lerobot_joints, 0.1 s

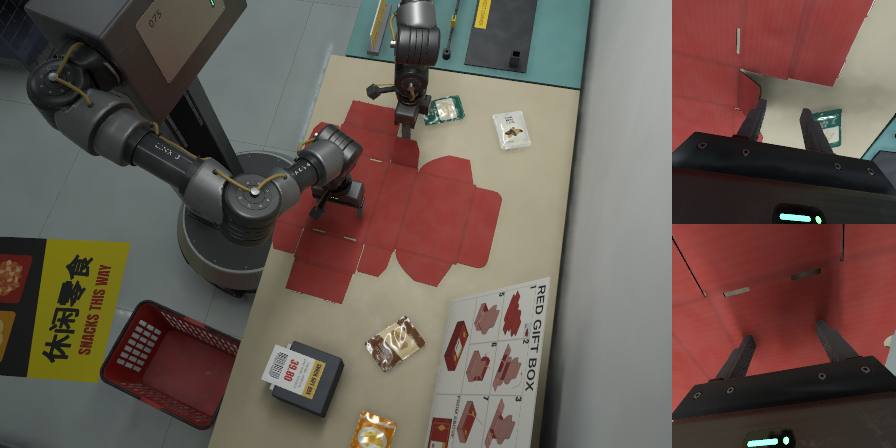R joints 77 7 -110 88 -69 -12 70, 468 -67 15, 0 -1 -100, -98 -19 0, 85. L joints 83 22 -105 89 -72 -6 -13, 527 183 67, 0 0 -100, -19 98 0, 48. Torso joints 815. Base. Camera 838 -539 1288, -26 31 -91, 88 47 -9
{"right_j1.pos": 77.4, "right_j2.pos": 7.3, "right_j3.pos": -109.5, "right_j4.pos": 88.0, "right_j5.pos": -68.9, "right_j6.pos": -11.8, "right_j7.pos": 70.1, "right_grip.pos": 77, "left_j1.pos": 82.8, "left_j2.pos": 22.5, "left_j3.pos": -105.4, "left_j4.pos": 88.7, "left_j5.pos": -71.9, "left_j6.pos": -6.3, "left_j7.pos": -13.1, "left_grip.pos": 43, "t1.pos": 814.8, "forward.pos": 0.0, "left.pos": 0.0, "turn_left.pos": 0.0}

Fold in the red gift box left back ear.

{"right_j1.pos": 76.7, "right_j2.pos": 7.1, "right_j3.pos": -109.9, "right_j4.pos": 87.2, "right_j5.pos": -68.1, "right_j6.pos": -12.0, "right_j7.pos": 69.4, "right_grip.pos": 77, "left_j1.pos": 85.4, "left_j2.pos": 18.1, "left_j3.pos": -107.6, "left_j4.pos": 86.8, "left_j5.pos": -70.7, "left_j6.pos": -3.2, "left_j7.pos": -10.5, "left_grip.pos": 45, "t1.pos": 812.0, "forward.pos": 0.1, "left.pos": 0.0, "turn_left.pos": 0.0}
